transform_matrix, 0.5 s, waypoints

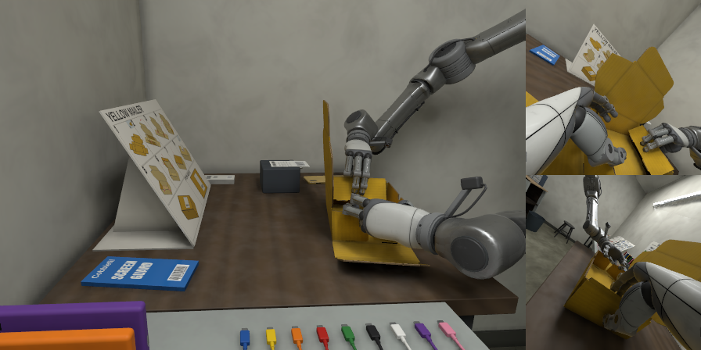R 660 -137 47, 11 39 -92, 8 92 39, 33, tips 15 27 134, 26 76 135, 7 77 135, -11 44 68. L 649 65 79, 4 -98 -18, -100 -3 -5, 58, tips 13 -13 134, 26 -87 136, 6 -88 136, -11 -43 71. Base. Camera 772 759 315, 14 -96 -26, -99 -15 1
right matrix: -0.991 0.076 0.111 0.660 0.113 0.916 0.386 -0.137 -0.072 0.395 -0.916 0.047; gripper: 0.033; thumb: 0.015 0.027 0.134; index: 0.026 0.076 0.135; middle: 0.007 0.077 0.135; ring: -0.011 0.044 0.068
left matrix: -0.045 -0.998 0.040 0.649 -0.181 -0.031 -0.983 0.065 0.982 -0.051 -0.180 0.079; gripper: 0.058; thumb: 0.013 -0.013 0.134; index: 0.026 -0.087 0.136; middle: 0.006 -0.088 0.136; ring: -0.011 -0.043 0.071
base: 0.000 0.000 0.000

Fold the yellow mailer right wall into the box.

right matrix: -0.990 0.082 0.115 0.660 0.120 0.917 0.381 -0.139 -0.074 0.390 -0.918 0.045; gripper: 0.017; thumb: 0.015 0.031 0.133; index: 0.025 0.071 0.134; middle: 0.006 0.071 0.134
left matrix: -0.030 -0.999 0.041 0.649 -0.177 -0.035 -0.984 0.066 0.984 -0.037 -0.176 0.071; thumb: 0.013 -0.013 0.135; index: 0.025 -0.087 0.136; middle: 0.005 -0.088 0.135
